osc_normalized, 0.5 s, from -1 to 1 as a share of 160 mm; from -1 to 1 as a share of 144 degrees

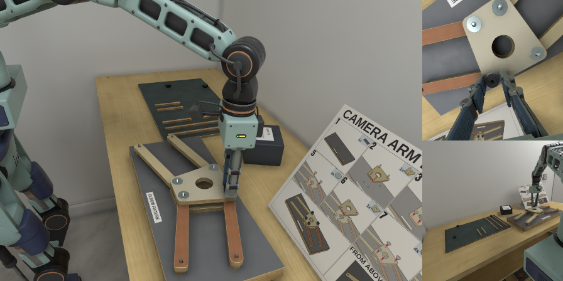R 548 -428 100, 0 0 -100, 26 97 0, 30. Base. Camera 302 -897 541, 33 78 -53, 93 -36 5

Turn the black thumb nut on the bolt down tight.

[-0.002, -0.005, -0.001, 0.002, -0.002, 0.418, 0.57, 0.000, 0.000, 0.000]
